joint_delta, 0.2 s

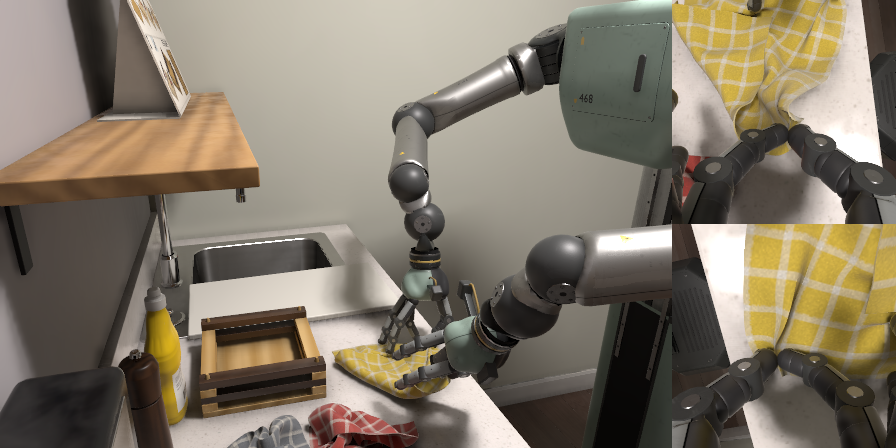R joints 63 21 -94 90 -63 -21 158, 466 -4 929, 3 21 -98, 99 -12 0, 0, tips 0 -14 146, 23 78 145, 0 3 147, -23 83 143. L joints 48 53 -68 94 -55 4 110, 512 170 987, 8 -59 -81, -98 11 -18, 0, tips 0 12 146, 23 -78 145, 0 -4 148, -23 -78 145. Torso joints 939. Base. Camera 839 753 1465, -23 -91 -33, -97 25 -1

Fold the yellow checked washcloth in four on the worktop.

R501502501504497498502500t500531482i500500500m500460469r500499500 L502501501502498500502500t500485493i500500500m500524487r500500500 B500500500
